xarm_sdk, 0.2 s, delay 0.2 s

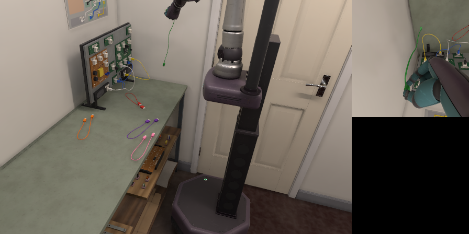R 473 -373 1368, 67 -74 -4, 1 7 -100, 1, tips 14 36 124, 16 58 126, 7 45 62, -10 43 55, -22 42 51. Base. Camera 28 1238 1667, 18 -83 -53, -97 -25 7
arm.set_servo_cartesian([472.5, -373.1, 1368.1, -92.6, 3.3, -138.2])
arm.set_gripper_position(7)
arm.move_thumb(13.6, 35.7, 124.1)
arm.move_index(15.7, 58.2, 125.9)
arm.move_middle(6.9, 44.7, 62.3)
arm.move_ring(-10.0, 42.9, 55.4)
arm.move_little(-22.3, 41.6, 50.5)
base.move(0.0, 0.0, 0.0)

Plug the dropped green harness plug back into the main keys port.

arm.set_servo_cartesian([472.4, -372.8, 1368.3, -92.5, 3.3, -138.1])
arm.set_gripper_position(0)
arm.move_thumb(15.3, 48.9, 119.9)
arm.move_index(17.7, 44.4, 121.0)
arm.move_middle(6.8, 44.8, 63.2)
arm.move_ring(-10.1, 43.1, 56.0)
arm.move_little(-22.0, 41.7, 50.6)
base.move(11.6, -25.7, 4.7)
